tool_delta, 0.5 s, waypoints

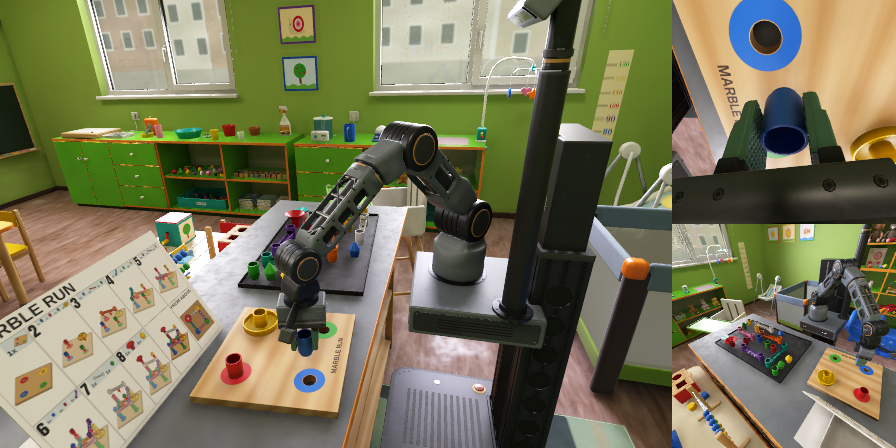R -85 541 642, 0 100 0, -100 0 -1, 33. Base. Camera 624, -1 40 92, 100 4 0

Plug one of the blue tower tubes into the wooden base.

R545497516500501513467 B500500500
